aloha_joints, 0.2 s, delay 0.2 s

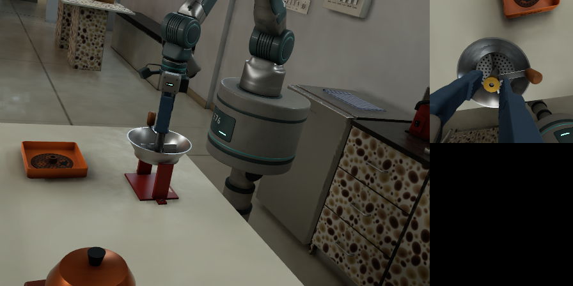R joints -27 37 103 1 39 -124, 520 248 181, 0 1 -100, -49 -87 -1, 37. Torso joints 266. Camera 1035 1236 580, -54 -77 -35, -84 49 22
[-0.467, 0.643, 1.804, 0.009, 0.689, -2.172, 0.41, 0.266]

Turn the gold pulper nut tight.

[-0.461, 0.652, 1.787, 0.008, 0.693, -2.589, 0.41, 0.266]
